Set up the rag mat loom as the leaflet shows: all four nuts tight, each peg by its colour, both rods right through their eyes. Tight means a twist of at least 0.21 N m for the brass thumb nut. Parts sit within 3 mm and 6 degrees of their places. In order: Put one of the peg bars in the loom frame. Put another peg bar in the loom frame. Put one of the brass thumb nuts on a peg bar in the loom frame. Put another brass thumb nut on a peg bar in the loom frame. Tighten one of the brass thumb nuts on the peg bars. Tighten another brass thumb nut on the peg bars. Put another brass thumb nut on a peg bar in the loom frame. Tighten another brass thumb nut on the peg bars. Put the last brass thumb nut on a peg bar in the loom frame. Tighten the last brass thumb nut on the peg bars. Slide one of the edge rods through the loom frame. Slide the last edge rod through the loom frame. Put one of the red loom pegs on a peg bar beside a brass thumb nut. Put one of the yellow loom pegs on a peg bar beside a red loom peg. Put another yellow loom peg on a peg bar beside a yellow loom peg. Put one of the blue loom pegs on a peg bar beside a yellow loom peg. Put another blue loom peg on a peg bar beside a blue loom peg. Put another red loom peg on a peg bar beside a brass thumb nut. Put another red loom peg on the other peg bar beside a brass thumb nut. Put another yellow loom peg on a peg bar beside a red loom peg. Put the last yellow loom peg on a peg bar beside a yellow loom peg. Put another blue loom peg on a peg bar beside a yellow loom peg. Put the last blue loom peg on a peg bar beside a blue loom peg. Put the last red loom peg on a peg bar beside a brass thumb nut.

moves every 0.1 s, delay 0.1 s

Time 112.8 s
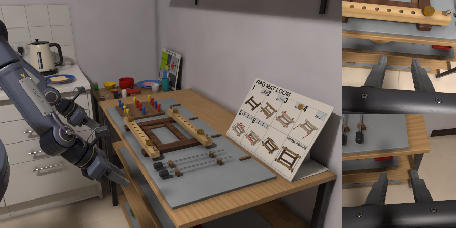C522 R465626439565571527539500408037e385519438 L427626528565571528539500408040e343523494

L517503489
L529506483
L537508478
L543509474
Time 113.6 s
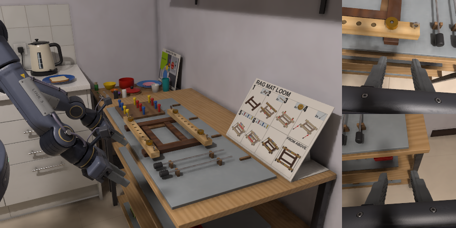C522 R465626439564571527539500408037e385519438 L459633509564571528540500408040e356554468

L547510472
L542508476
L535507480
L527505484
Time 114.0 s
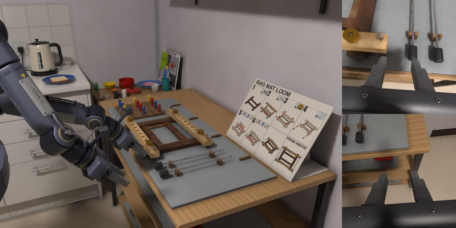C522 R465626439564571527539500408037e385519438 L477637498564572528540501408040e365574467

L518503490
L508500496
L502499499
hold
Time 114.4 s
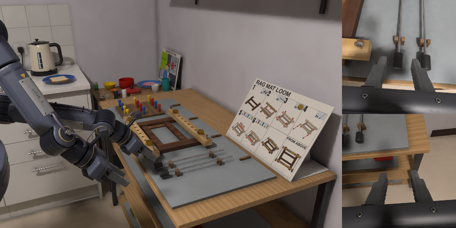C522 R465626439565571527539500408037e385519438 L482639495564571528540500408040e368579470

hold
hold
hold
L499498502
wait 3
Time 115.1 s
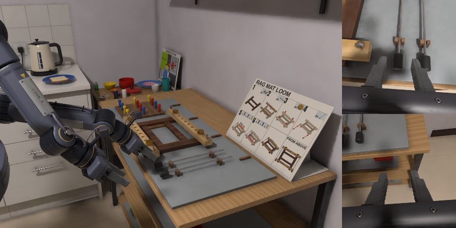C522 R465626439564571527539500408037e385519438 L482638495564571528539500408040e368579470

L501507502
L504516504
L507522505
L508522505
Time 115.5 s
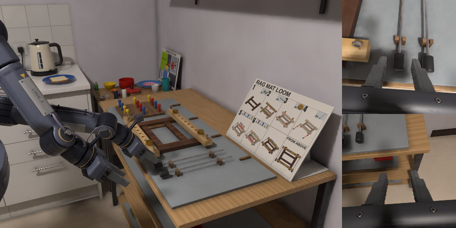C522 R465626439564571527539500408037e385519438 L484644496564571528540500408040e371583472

L507519505
L505516504
L503508501
L500503501
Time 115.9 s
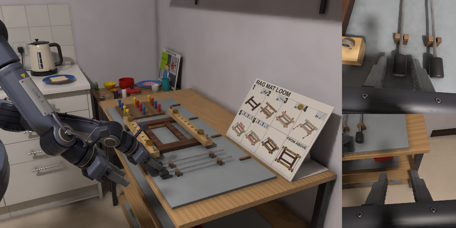C522 R465626439564571527539500408037e385519438 L487652498564571528540500408040e374589476

hold
L498498500500500499460
L499498500
hold
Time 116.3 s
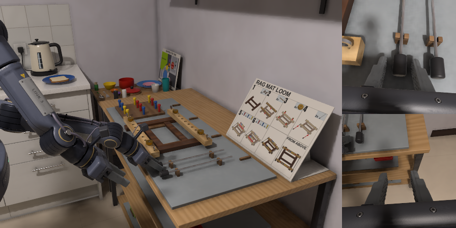C522 R465626439565571527539500408037e385519438 L487651498565571528540500408040e373589475

hold
hold
hold
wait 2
L498492501e501498500
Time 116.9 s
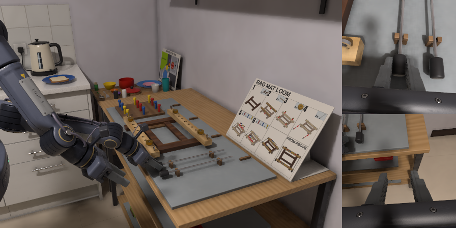C522 R465626439564571527539500408037e385519438 L487651498565571528539500408021e373589475

L498483501e500493499
L497471502500500500500e499485498
L494465504e495478496
L480467514
